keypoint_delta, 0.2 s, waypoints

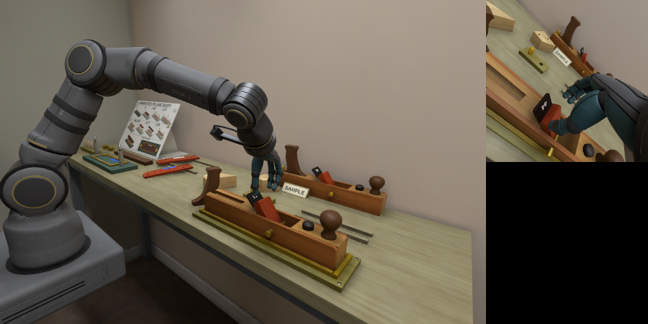R 54 212 546, -6 100 4, 65 0 76, 45, tips 13 10 105, 18 68 106, 3 67 105. Base. Camera 335, 1 27 96, 100 -3 0

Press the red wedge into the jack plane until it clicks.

R447509543587482432577483419t500504500i500495500m500495500 B500500500
